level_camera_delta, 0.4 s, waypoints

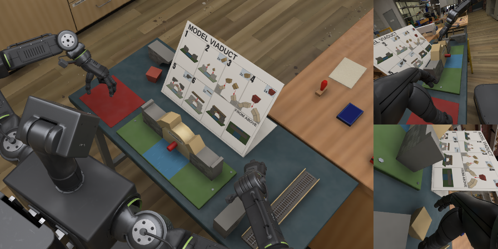R 214 1121 564, 43 90 5, -13 0 99, 72, tips 13 -4 105, 20 82 105, 5 81 105, -8 34 55, -18 33 50. L -309 1033 859, -4 93 -38, -100 0 9, 66, tips 13 0 105, 20 -79 106, 5 -79 106, -8 -34 55, -18 -33 50. Base. Camera 1177, -1 82 57, 100 1 0

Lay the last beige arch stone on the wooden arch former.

R500505500500499500495t500503500i500497500m500496500r500500500l500500500 L500500500500500500501t500501500i500500500m500500500r500500500l500500500 B500500500
